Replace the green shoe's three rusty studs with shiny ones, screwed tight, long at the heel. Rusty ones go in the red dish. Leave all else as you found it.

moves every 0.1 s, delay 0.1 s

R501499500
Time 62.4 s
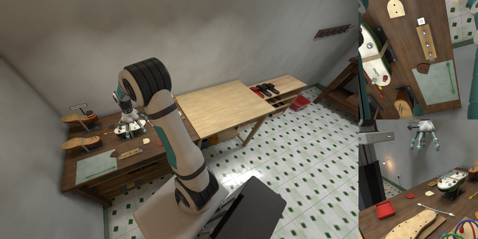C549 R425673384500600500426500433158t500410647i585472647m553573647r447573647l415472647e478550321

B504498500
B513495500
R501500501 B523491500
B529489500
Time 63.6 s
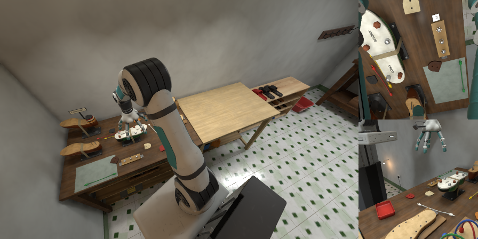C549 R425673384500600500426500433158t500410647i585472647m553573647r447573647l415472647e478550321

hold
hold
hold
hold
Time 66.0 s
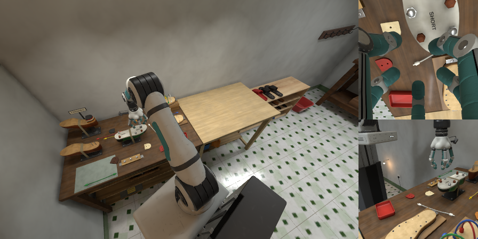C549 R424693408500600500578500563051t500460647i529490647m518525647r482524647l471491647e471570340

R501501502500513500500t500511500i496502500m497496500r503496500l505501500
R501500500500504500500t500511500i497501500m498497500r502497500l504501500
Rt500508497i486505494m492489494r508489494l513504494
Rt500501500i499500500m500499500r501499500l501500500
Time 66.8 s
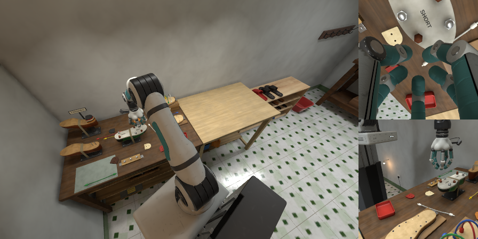C549 R423694409500600500585500553013t500482642i512496641m508510641r493510641l488496641e471571341

R502498499
hold
Ri507498503
hold
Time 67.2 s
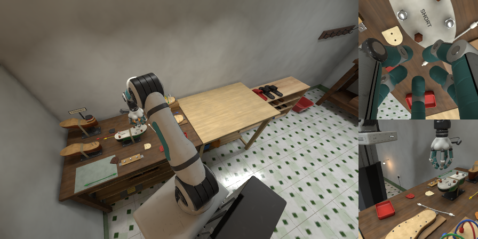C549 R424693408500600500585500553033t500475647i523492646m514520646r486520646l477492646e471571341

R501502500500509501500
R501508500500524501500
R501513499500534500500
R500516500500537500500
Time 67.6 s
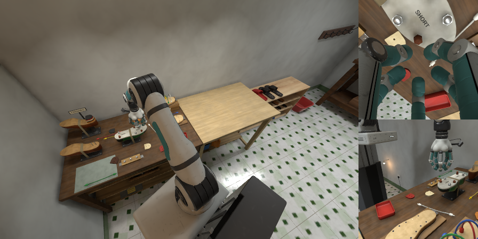C549 R424697408500600500597500525034t500475647i524492647m515520646r485520646l477492646e470572342

R500516500501537500500
R501516500501537500500
R501516499500538500500
R500516499500538500500
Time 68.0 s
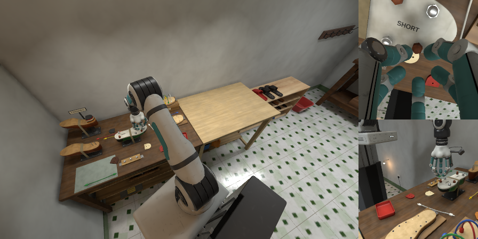C549 R423705409500600500595500468034t500475647i524492647m515520646r485520646l476492646e468577344

R501515499500533500500
R501512500500525500500
R501508500500516500500
hold
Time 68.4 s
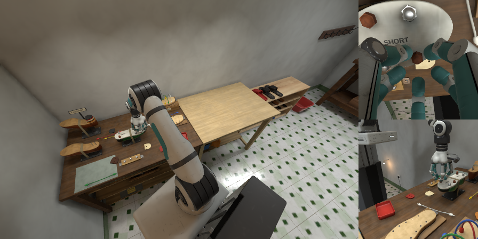C549 R423710409500600500575500434034t500475647i524492647m515520646r485520646l476492646e467580346

hold
hold
R501500499t500504500i497501500m499498500r501498500l502501500
R500503499i496502500m498497500r502497500l504501500
R500505499t500504500
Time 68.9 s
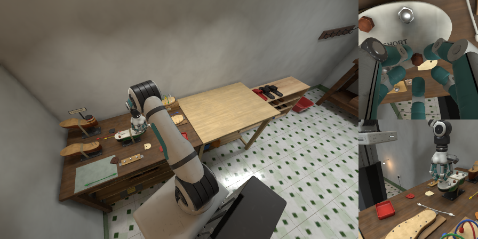C549 R423711409500600500574500433032t500477647i523492647m514520646r486520646l477493646e467581346

R501505500t500503499i496502498m498497499r502497499l503501499
R501504500t500509495i488504493m493490494r507490494l512504494
R501504499t500499500i500500501m499499500r501499500l501500500
R501504499t500503499i496501499m498497499r502497499l504502499
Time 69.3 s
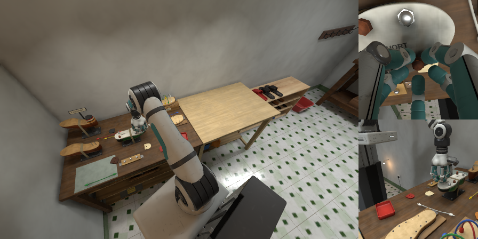C549 R423713409500600500574500433016t500484644i514496643m510513643r490513643l485495644e467583346

R501505499t500506497i492502496m496494496r504494496l507503496
R501505500t500497501i504499501m502503502r498503502l496499502
R502506499t500494503i506498503
R501499500t500491505i508498504m504505504r496506504l493497504
